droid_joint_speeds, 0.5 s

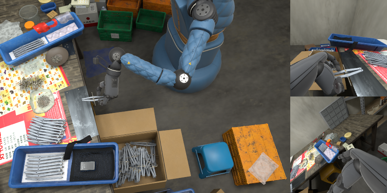R joints 126 40 -69 136 -111 90 -15, 551 -54 927, 36 79 -50, 71 -58 -40, 96, tips 17 -13 122, 29 106 123, 6 107 125, -18 107 121. L joints 85 51 -53 98 23 -101 136, 747 433 748, 65 0 -76, 7 -100 6, 8, tips 17 -28 108, 25 -59 110, 6 -45 64, -14 -43 57. Torso joints 68. Camera 688 880 1706, -14 -38 -92, -95 32 1

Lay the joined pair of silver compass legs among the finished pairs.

[0.00, 0.00, 0.00, 0.00, 0.00, 0.00, 0.00, 0.00, 0.000, 0.000, 0.000, 0.000, 0.000, 0.000, 0.000, 0.000, 0.000, 0.000, 0.000, 0.000, -0.50, 0.63, 0.08, 0.25, 0.07, 0.56, 0.28, 1.00, 0.000, 0.000, 0.000, 0.000, 0.000, 0.000, 0.000, 0.000, 0.000, 0.000, 0.000, 0.000, 0.000]
